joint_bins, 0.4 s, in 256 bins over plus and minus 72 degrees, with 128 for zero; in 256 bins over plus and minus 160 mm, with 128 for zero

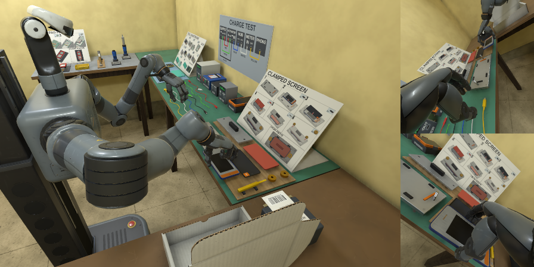R joints 96 90 -107 139 46 -54 84, 527 -192 861, 5 -1 -100, 100 4 5, 72, tips 17 3 123, 28 91 125, 6 92 124, -14 42 56. L joints 18 30 17 129 70 -102 -21, 502 251 920, 18 -13 -97, -57 80 -21, 40, tips 17 -18 123, 26 -75 125, 6 -75 124, -13 -41 67. Torso joints 503. Base. Camera 228 -766 1398, 30 78 -55, 93 -36 0

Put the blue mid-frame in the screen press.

137 107 132 121 140 118 137 151 128 128 128 128 128 128 128 128 128 128 128 128 128 128 128 128 128 128 128 107 128 128 128 128 128 128 128 128 128 128 128 128 128 128 128 128
